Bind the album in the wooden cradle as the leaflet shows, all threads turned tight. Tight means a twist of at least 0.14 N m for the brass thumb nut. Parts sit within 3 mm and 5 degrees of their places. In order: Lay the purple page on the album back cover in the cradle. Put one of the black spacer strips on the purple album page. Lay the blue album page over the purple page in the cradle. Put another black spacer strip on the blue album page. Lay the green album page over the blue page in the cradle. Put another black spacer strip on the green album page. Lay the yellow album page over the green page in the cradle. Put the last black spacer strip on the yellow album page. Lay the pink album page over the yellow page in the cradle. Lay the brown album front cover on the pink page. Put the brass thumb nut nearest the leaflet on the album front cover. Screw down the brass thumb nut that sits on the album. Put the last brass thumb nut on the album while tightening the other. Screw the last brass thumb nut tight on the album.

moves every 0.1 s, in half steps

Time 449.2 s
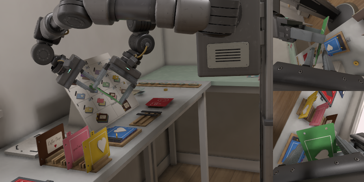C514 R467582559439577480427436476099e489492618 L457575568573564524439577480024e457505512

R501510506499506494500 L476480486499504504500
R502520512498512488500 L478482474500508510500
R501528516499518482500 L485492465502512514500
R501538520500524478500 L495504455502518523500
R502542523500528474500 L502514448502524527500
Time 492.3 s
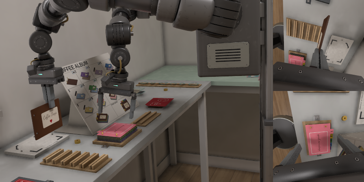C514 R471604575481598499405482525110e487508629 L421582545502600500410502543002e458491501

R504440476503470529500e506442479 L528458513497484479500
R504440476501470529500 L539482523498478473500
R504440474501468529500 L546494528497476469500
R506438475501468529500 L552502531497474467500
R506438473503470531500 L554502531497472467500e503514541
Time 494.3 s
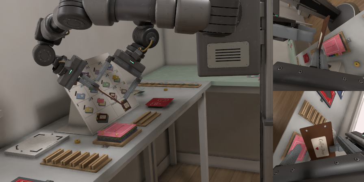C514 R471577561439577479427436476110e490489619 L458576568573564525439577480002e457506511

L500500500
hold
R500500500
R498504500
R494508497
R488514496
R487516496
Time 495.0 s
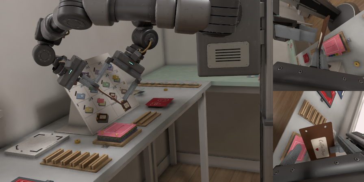C514 R470579560439577479427436476110e489490619 L458577568573564525439577480002e457506511

R487518496
R488514496
R492512497
R496506497500500498486
hold
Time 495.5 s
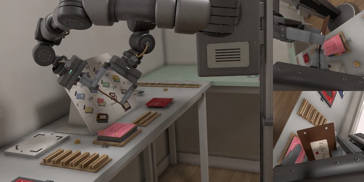C514 R467582559439577480427436476110e488494620 L458577568573564524439577480002e457506511

R500500500500500500500
hold
R500500500 L500500500500500500522
R500500500500500500496
hold
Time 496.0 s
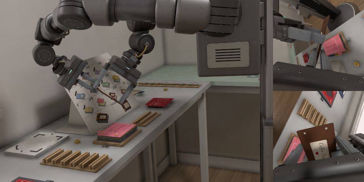C514 R467582559439577480427436475099e488495620 L458577568573564525439577480020e457506511

hold
hold
hold
L496494499
L490490496
R502504502500504498500 L482484489500500502500
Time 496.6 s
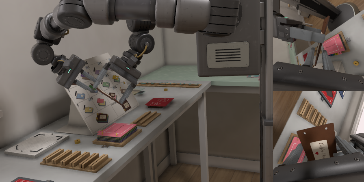C514 R467582559439577480427436476099e488495620 L457575568573564524439577480024e457505512

R501510506499508494500 L475480482499502506500
R500520510500512488500 L473484467498504514500
R499528516499518482500 L477494456497508520500
R503536521498524477500 L485508441496512528500
R502542523498528473500 L492518434495514534500
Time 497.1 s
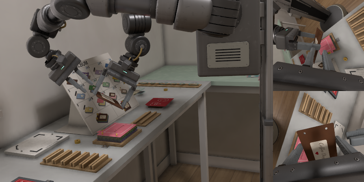C514 R467588563448584487416446488099e488498621 L452574558563575519427566482024e458498508

R502544525499530471500 L495522428494514538500
R502544525499530471500 L495524428494514538500
R504544525498528473500 L495522428494514538500
R504544525498528473500 L497522431494514538500
R504544525499530471500 L497522431494514538500e512476427
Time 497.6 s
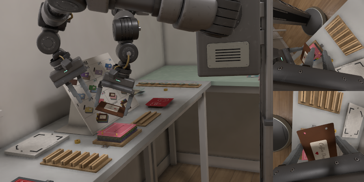C514 R468599569467594496406468510099e486505625 L451580541538592509408539489024e458493487

R504544523499530471500 L495522430494514538500e515474435
R504544523499530471500 L493522428494514538500
R504542523496530473500 L495520430494514538500
R503542521498528473500 L496518437495514534500
R503540519498526475500 L496514447495512530500
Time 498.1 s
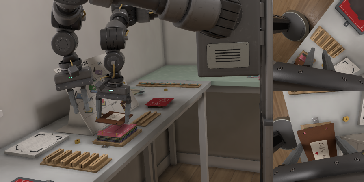C514 R469610574490600500407491534099e486514628 L450585524509600502400509499024e461489471

R504540515499522480500 L496512461496508522500
R502536512499518484500 L498508473498506514500
R503532509500510490500
R501526506
R502520502 L500500500500500502500
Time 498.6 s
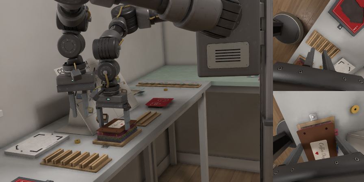C514 R469618577500600500410500544099e486522628 L449586520501600500400501503024e462489467

R500514500500500500500
R500508500
R500506500
hold
hold
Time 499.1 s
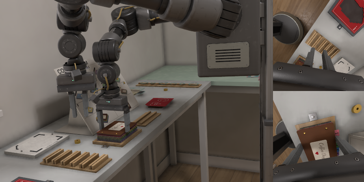C514 R469620577500600500410500544099e486523628 L449586519500600500400500503024e463489466

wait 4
R500500500
R500502500
hold
R502504500
R500502500500500500511
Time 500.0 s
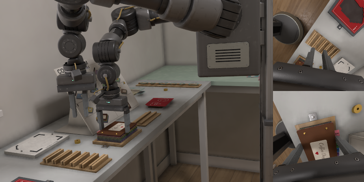C514 R469621577500600500410500544099e486524628 L449586519500600500400500503024e462489466

hold
hold
hold
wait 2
R502492502 L498504510500498500512
R503484507500502500460 L494510523500496500500
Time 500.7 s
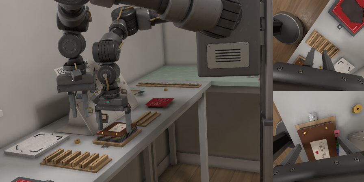C514 R469620577500600500410500544110e486523628 L449587520500600500400500502031e462489467

R509476522500504500460 L486522546500494500500
R515474543500506500460e503474543 L481532566498492500500
R525478573500510500500 L478542588498490500500e475530591
R531484596500512500460 L474546599500488500500e478538600
R539492612500516500460 L471548605502488500500e483540605
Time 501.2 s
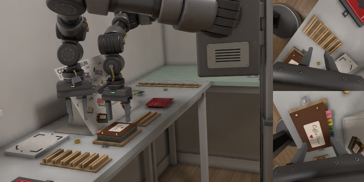C514 R474615592500600500414500551070e488518641 L444596539500600500400500494036e457495485

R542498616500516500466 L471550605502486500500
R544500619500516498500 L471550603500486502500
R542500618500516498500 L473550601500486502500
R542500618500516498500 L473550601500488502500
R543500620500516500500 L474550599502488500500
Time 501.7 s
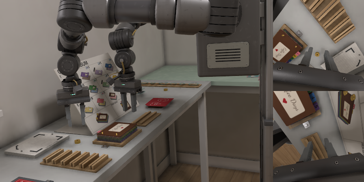C514 R484615620500600500422500562036e500517669 L437608564500600499401500483036e457508511

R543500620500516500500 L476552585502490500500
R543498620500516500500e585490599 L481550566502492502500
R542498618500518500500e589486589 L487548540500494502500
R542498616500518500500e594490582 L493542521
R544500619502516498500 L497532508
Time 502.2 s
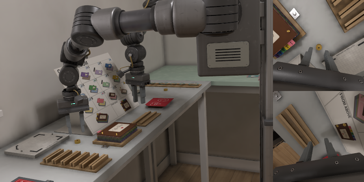C514 R495615650500600499431500573036e521515692 L433620576500600500403500478036e462520529

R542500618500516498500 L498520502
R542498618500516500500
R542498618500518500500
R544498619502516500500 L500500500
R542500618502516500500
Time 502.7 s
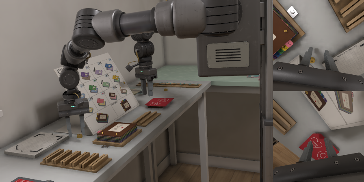C514 R505614679500600499442500581036e547516707 L433622576500600500402500478036e463522530

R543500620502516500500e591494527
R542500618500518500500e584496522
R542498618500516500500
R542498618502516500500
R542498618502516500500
